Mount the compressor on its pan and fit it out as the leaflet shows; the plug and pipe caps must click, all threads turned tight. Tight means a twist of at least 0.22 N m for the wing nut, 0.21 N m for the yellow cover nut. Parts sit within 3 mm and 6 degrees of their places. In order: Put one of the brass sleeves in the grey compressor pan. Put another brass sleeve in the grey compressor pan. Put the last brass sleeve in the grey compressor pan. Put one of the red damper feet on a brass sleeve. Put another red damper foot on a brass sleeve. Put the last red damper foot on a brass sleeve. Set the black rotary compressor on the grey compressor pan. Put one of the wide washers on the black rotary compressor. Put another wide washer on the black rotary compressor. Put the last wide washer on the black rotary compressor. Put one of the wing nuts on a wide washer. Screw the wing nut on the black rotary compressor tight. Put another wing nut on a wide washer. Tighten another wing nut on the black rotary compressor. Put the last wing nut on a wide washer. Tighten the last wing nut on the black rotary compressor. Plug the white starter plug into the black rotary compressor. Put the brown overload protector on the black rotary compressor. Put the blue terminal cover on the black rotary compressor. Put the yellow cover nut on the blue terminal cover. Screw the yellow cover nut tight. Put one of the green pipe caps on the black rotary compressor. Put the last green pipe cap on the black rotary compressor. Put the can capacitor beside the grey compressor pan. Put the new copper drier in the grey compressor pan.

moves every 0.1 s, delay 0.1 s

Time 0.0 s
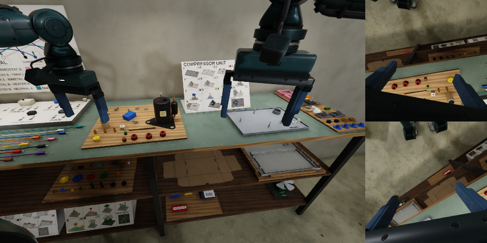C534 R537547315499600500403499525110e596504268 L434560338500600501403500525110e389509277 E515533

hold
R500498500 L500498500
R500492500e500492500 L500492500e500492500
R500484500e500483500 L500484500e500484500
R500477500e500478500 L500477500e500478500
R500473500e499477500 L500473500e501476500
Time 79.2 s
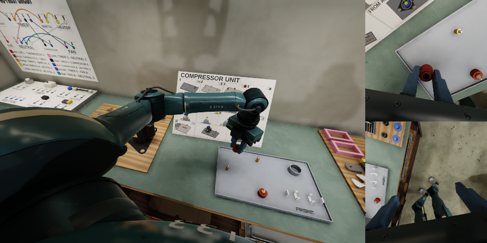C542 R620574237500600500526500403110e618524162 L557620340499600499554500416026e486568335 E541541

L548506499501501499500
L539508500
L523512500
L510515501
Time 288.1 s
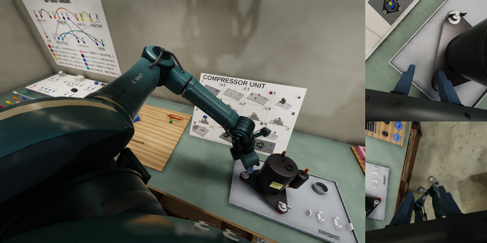C542 R620575221500600500512500401047e611534147 L563632329534594506517500401042e483543347 E548541

L499500484
L495501488
L494501492
L496501492
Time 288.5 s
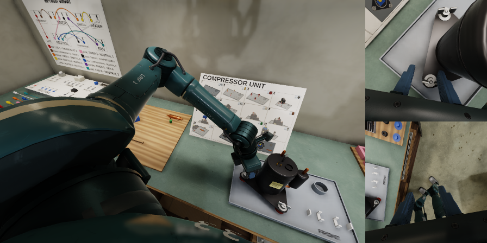C542 R620576221500600500512500401047e611534148 L562632325534594506517500401043e483543347 E548541

L499501490
L496500491
L491499495
L491500499
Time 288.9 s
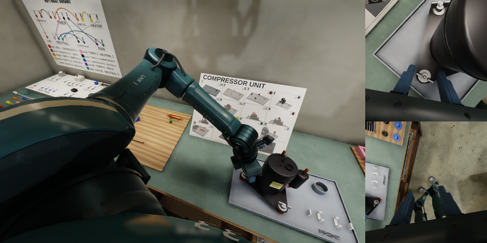C542 R620576221500600500512500401047e611534148 L560632321534594506517500401044e483544347 E548541

hold
hold
hold
hold
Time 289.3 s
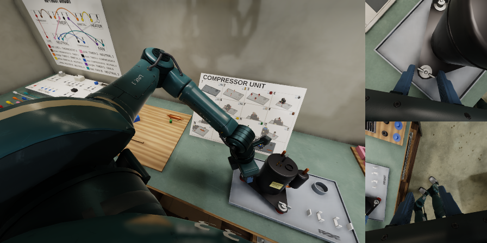C542 R620576221500600500512500401047e611534148 L559632321534594506517500401044e482544347 E548541

L501500500500508500500
Re500500501 L501500501500517500500e500493500
L501500501501521500500
L501500500500520500460
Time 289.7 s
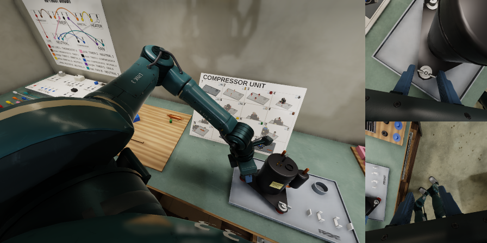C542 R620575221500600500512500401047e611533148 L559631321535594500502500400044e482542347 E548541

L500500500500513500460
L500500501500505500462
hold
L500500501500501500500
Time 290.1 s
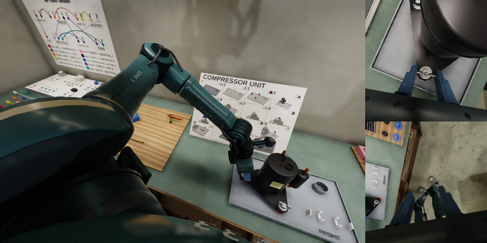C542 R620575221500600500512500401047e611533148 L559631321534594495486500401035e482541347 E548541

L500500501500507500500
L500500500500514500500
L500500500500518500500
L500500500500519500500
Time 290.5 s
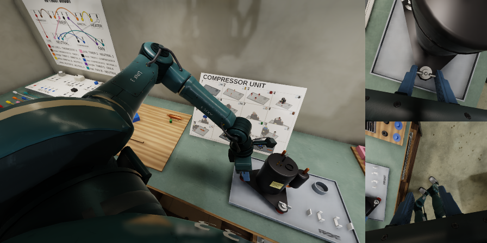C542 R620575221500600500512500401047e611533148 L559631321533594490473500404035e481541347 E548541

L499500500500519500500
L499500501500519500500
L499500501500519500500
L500500501500519500500
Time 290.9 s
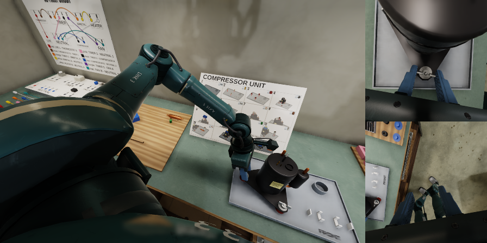C542 R620575221500600500512500401047e611533148 L559631321529594481445500417035e481542347 E548541

L500500501500519500500
L500500501500519500500
L499500501501519500500e506501499
L499500501501519500500
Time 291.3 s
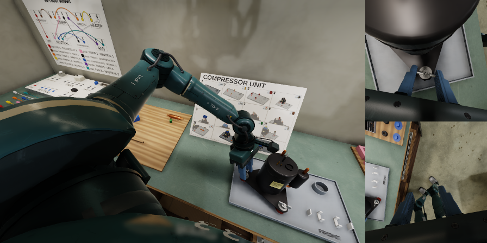C542 R620575221500600500512500401047e611533148 L559631321523594474425500434035e482544347 E548541

L500500501500520500500
L500500501500520500500
L500500501501520500500
L500500500501519500500
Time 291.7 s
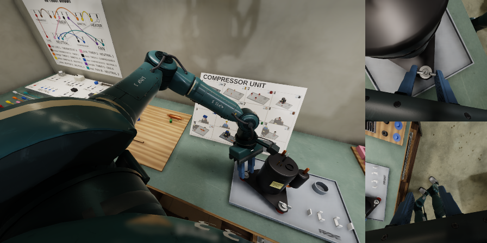C542 R620575221500600500512500401047e611533148 L559631321516594469412500453035e484545347 E548541

L501500499500513500500
hold
L500500500
hold
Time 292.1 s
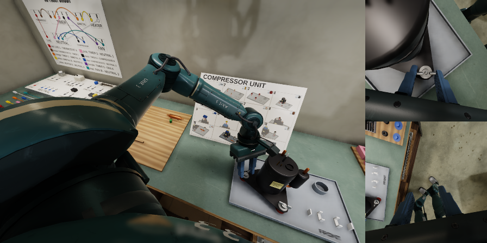C542 R620575221500600500512500401047e611533148 L559631321511594467406500467034e487547346 E548541

L500500500500500500510
hold
hold
hold
